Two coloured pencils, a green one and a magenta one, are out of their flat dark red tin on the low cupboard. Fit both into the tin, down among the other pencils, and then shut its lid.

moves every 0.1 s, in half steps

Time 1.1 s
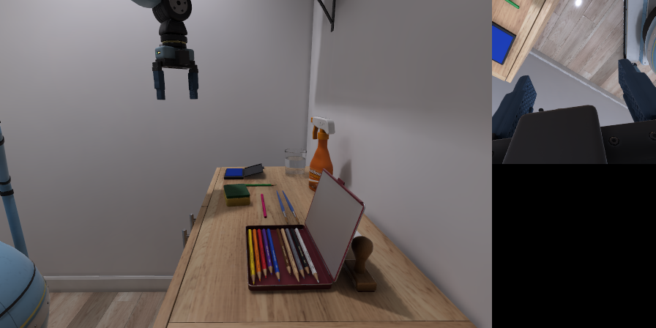C515 R451508446500600500429500429094e368414380

R500498500500500500460
R512508495500504500460
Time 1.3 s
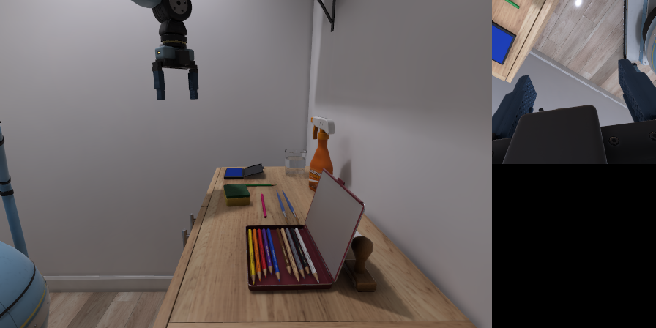C515 R451508446500600500429500429093e369414380

R531524486500508500460
R552540477500514500460
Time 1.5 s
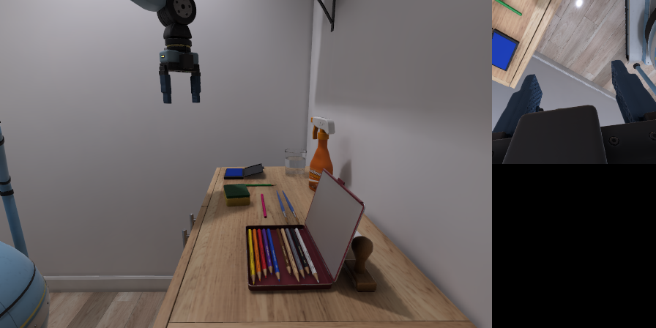C515 R455511444500600500427500432076e371415381

R567550472500520500460
R575558470500526500460
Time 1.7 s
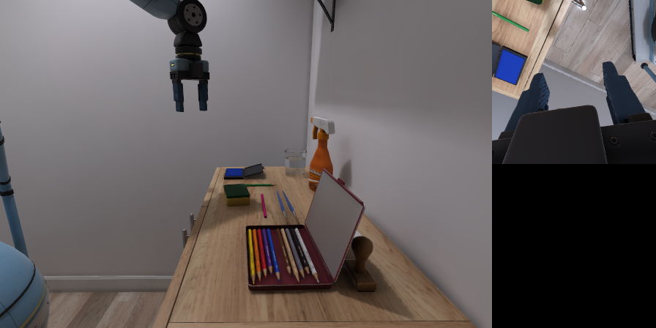C515 R463517441500600500421500438058e376417382

R579560467500530500468
R577560466500532500500
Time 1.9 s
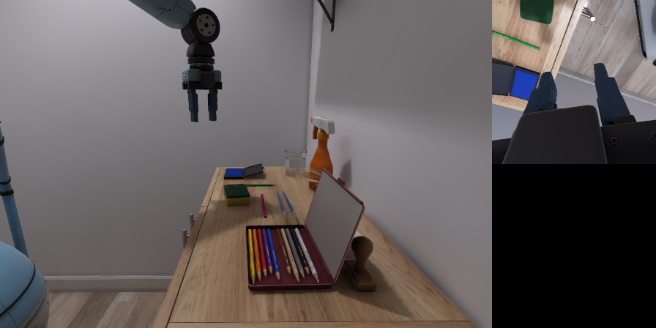C515 R471524437499600500415499448040e382421384

R576558468501534498500
R574560469501536498500
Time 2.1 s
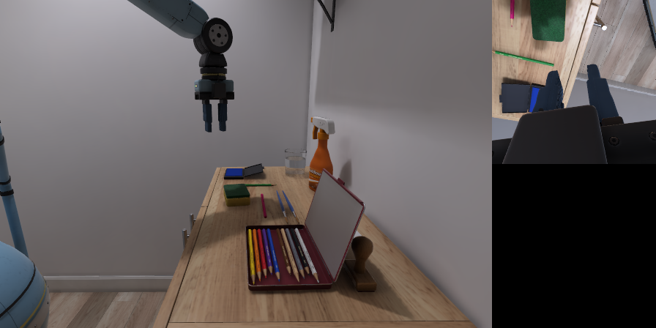C515 R480530434500600500408500460030e389425386

R574562469498536499500
R574564469498534499500
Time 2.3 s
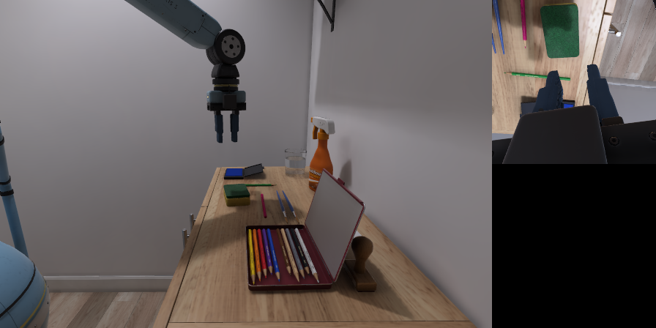C515 R488537430499600500404499472030e395430388

R570566471501532498500
R567570472501530498500
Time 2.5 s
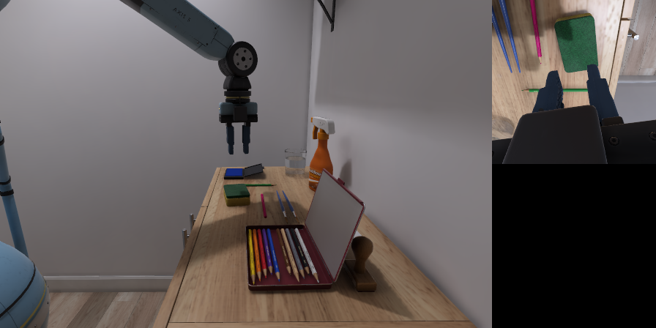C515 R495545427500600500401500484030e401435390

R564574473500528500500
R561578475500522500500
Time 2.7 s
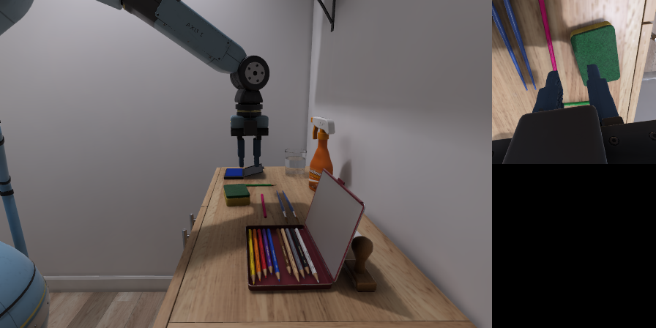C515 R502553424499600500400499494030e408442391

R553580476501516498500
R541572482499510497500
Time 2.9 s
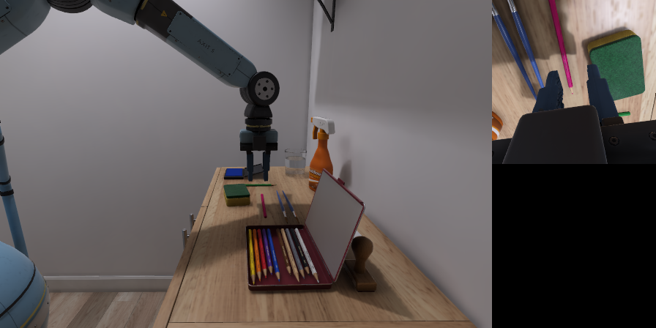C515 R508562422499600500400499499030e414448392

R528558488
R514536496
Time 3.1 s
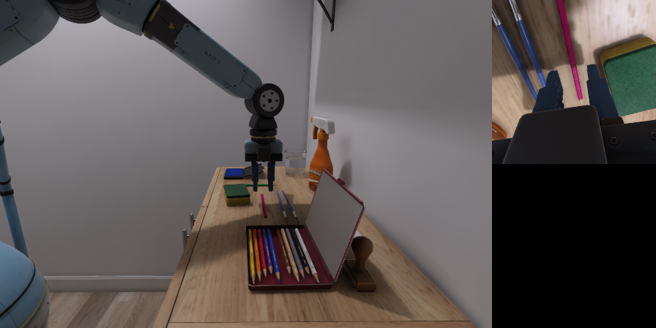C515 R510568421500600500400500500030e418453393

hold
hold
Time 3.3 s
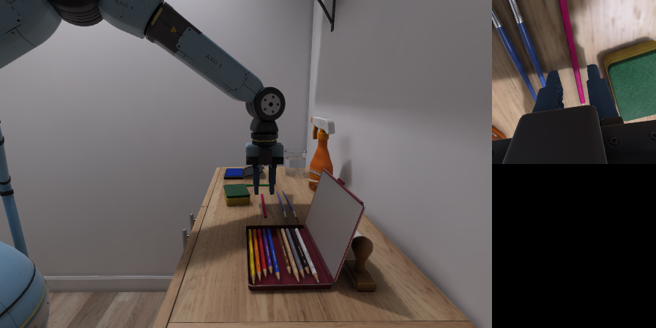C515 R510569421500600500400500500030e419454393

hold
hold
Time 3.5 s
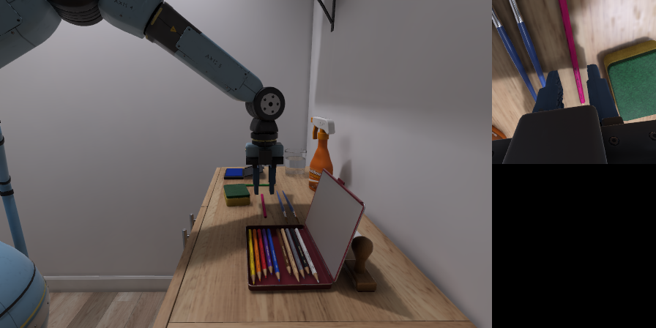C515 R510569421500600500400500500030e418454393

hold
hold
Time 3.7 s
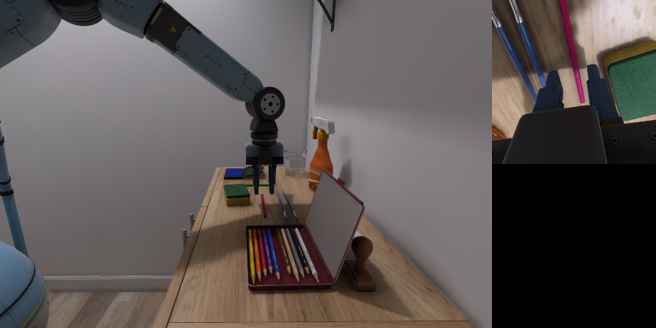C515 R510569421500600500400500500030e418454393

R499496502
hold
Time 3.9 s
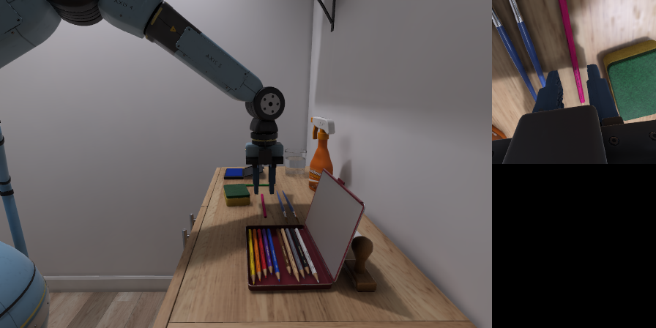C515 R510569421500600500400500500030e418454393

hold
R500496500500500500492
